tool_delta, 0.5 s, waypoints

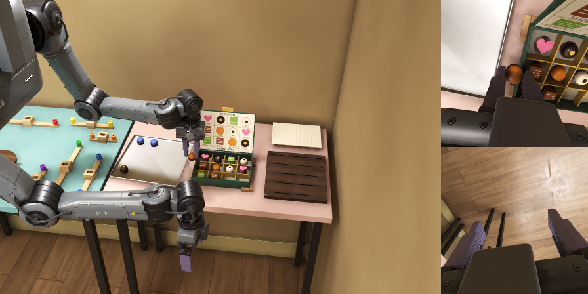R -75 1050 859, 0 100 0, -23 0 -97, 94. L -98 1056 1306, 0 100 0, 99 0 -13, 27. Base. Camera 1131, 0 62 78, 100 0 0

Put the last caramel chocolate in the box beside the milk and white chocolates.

R500500500500500500500 L455607500500500500498 B500500500
